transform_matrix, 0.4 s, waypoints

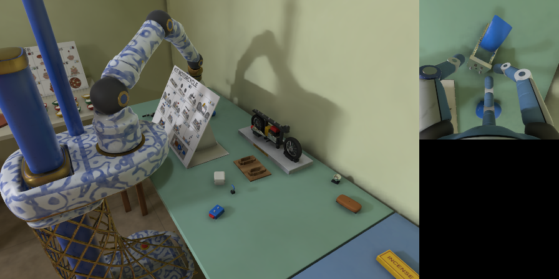R 539 395 39, 11 26 -96, 91 -42 0, 45, tips 0 -56 147, 15 8 147, -15 9 147. Base. Camera -48 -833 674, 40 74 -54, 87 -49 -3
matrix: 0.403 0.908 0.115 0.539 0.870 -0.419 0.259 0.395 0.283 -0.004 -0.959 0.039; gripper: 0.045; thumb: 0.000 -0.056 0.147; index: 0.015 0.008 0.147; middle: -0.015 0.009 0.147
base: 0.000 0.000 0.000

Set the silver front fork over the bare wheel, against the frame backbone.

matrix: 0.403 0.908 0.116 0.539 0.870 -0.419 0.260 0.395 0.285 -0.004 -0.959 0.026; middle: -0.015 0.008 0.147
